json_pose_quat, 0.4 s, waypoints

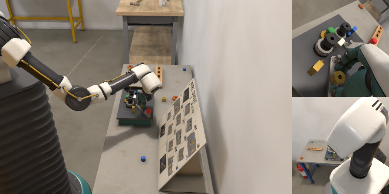R 508 -349 888, -1 1 -100, 50 87 0, 29, tips 15 25 124, 24 69 125, 6 68 125, -10 41 65, -21 39 59. Base. Camera -205 -1175 1696, 55 62 -57, 75 -67 0
{"arm": {"position": [0.508, -0.349, 0.888], "rotation": [0.005, -0.258, -0.966, -0.001], "gripper": 0.029, "thumb": [0.015, 0.025, 0.124], "index": [0.024, 0.069, 0.125], "middle": [0.006, 0.068, 0.125], "ring": [-0.010, 0.041, 0.065], "little": [-0.021, 0.039, 0.059]}, "base": [0.000, 0.000, 0.000]}

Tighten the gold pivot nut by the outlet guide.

{"arm": {"position": [0.509, -0.348, 0.889], "rotation": [0.007, -0.002, -1.000, -0.002], "index": [0.024, 0.068, 0.125], "little": [-0.021, 0.040, 0.059]}}
